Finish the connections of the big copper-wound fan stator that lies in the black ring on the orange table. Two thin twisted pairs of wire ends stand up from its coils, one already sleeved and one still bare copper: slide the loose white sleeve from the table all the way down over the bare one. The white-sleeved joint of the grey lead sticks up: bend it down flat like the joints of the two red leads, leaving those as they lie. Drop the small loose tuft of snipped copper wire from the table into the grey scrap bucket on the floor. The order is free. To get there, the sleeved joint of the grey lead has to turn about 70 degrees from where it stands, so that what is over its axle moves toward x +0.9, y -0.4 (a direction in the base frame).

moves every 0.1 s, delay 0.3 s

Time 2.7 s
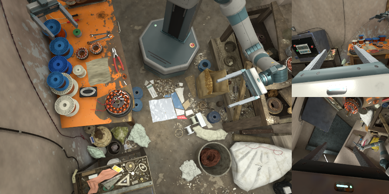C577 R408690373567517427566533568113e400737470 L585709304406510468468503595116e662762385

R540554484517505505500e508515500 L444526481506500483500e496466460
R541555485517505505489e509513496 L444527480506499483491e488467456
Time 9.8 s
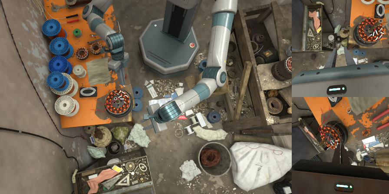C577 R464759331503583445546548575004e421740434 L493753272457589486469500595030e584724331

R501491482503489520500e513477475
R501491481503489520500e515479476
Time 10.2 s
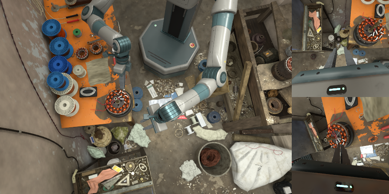C577 R464755325490584447523554581004e423731425 L493753272457589486469500595030e584724331

R502492477502488520500
R502492477502488520500
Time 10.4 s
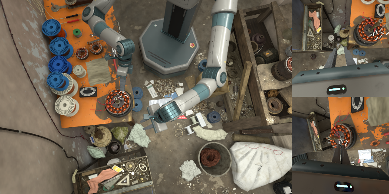C577 R464754322485584447514555583004e426727421 L493753272457589486469500595030e584724331

R502493478503489520500
R501493478503489520500
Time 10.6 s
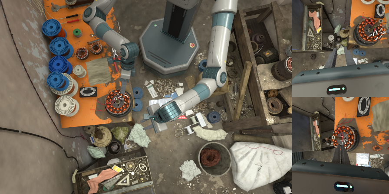C577 R464753318479583448502554584004e428723417 L493753272457589486469500595030e584724331

R500494480502489520500
R499494481502488520500
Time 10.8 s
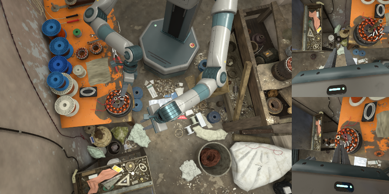C577 R465751313472580447487551585004e431719413 L493753272457589486469500595030e584724331

R497495482503488520500
R496496483504489520500
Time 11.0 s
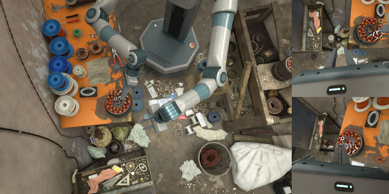C577 R465751309466577447475547585004e434715410 L493753272457589486469500595030e584724331

R493498484506490520500
R490501486507491520500
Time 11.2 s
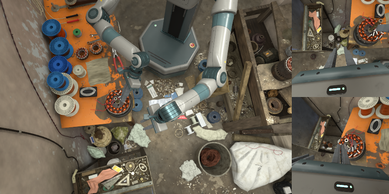C577 R465750306460574445464542583004e437712408 L493753272457589486469500595030e584724331

R487503489508492520500
R484505492509492520500e513482491
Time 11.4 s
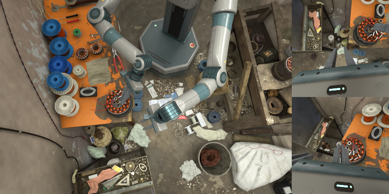C577 R464750303457571445456537582004e439709405 L493753272457589486469500595030e584724331

R484505495508492518500
R485505497508493516500
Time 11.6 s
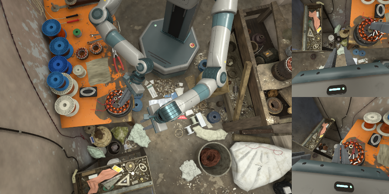C577 R463750300451568445448528581004e442707403 L493753272457589486469500595030e584724331

R490507499506495511500
R494509500504498507500
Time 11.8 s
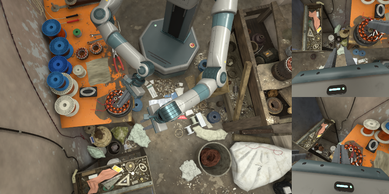C577 R460751298444564447440514579004e444705402 L493753272457589486469500595030e584724331

R497507501501499503500
hold
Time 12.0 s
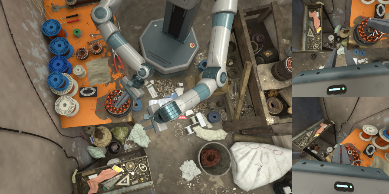C577 R457752297441561447436505577004e445702401 L493753272457589486469500595030e584724331

hold
R500499501500500500500
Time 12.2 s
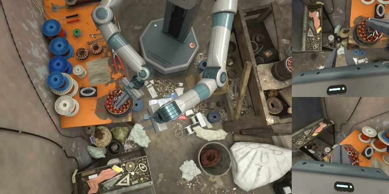C577 R456754297439560448435500576004e446702400 L493753272457589486469500595030e584724331

hold
hold
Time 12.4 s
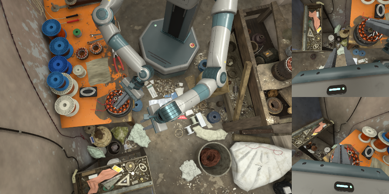C577 R456755297439560447435500576004e446702400 L493753272457589486469500595030e584724331

hold
hold
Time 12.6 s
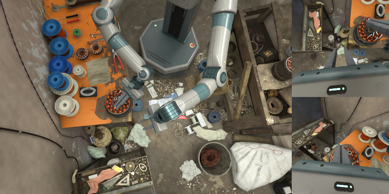C577 R456755297439560447435500576004e446702400 L493753272457589486469500595030e584724331

hold
R499498502
hold
hold
R499499502
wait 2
